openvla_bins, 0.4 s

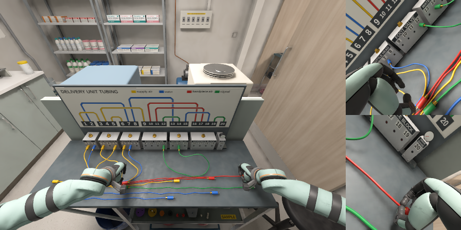R 332 300 621, 0 77 64, 1 -64 77, 0, tips 15 32 90, 16 45 92, 6 37 56. L -220 274 564, 0 77 64, -2 64 -77, 7, tips 15 -26 90, 15 -53 91, 6 -36 62. Base. Head 0 38. Camera 641, 0 -77 -64

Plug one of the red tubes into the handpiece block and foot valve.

160 103 108 128 117 119 0 128 128 128 128 128 128 128 128 127 162 127 130 127 125 125 22 128 128 128 128 128 128 128 128 128 128 128 128 128 128
